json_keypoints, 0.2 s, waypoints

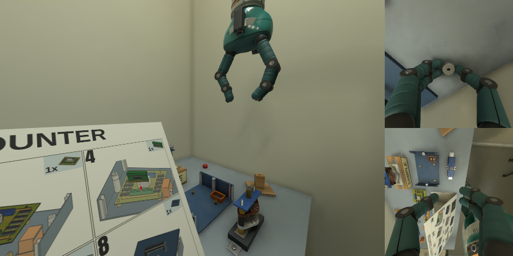R 423 -206 321, 0 1 -100, -83 -55 0, 39, tips 0 -29 146, 12 28 146, -12 28 147. L 445 640 17, -1 1 -100, 21 98 1, 24, tips 0 20 146, 12 -21 147, -12 -21 147. Base. Camera 196 -27 279, 95 -29 -11, -29 -96 0
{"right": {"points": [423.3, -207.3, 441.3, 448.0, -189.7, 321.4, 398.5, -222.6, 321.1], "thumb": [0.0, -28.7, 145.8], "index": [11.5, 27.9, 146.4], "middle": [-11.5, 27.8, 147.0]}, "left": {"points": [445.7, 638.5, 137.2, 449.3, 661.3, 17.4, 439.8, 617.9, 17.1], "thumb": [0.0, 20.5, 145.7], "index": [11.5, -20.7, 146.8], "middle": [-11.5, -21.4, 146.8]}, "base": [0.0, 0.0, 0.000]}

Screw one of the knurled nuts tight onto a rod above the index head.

{"right": {"points": [423.4, -207.2, 441.3, 448.0, -189.6, 321.4, 398.6, -222.5, 321.1], "index": [11.5, 27.9, 146.3], "middle": [-11.5, 27.0, 146.9]}, "left": {"points": [445.7, 638.5, 136.9, 448.3, 657.1, 17.0, 440.7, 622.6, 16.7], "thumb": [0.0, 15.0, 145.7], "index": [11.5, -15.3, 146.8], "middle": [-11.5, -15.4, 146.8]}, "base": [0.1, -0.1, 0.000]}
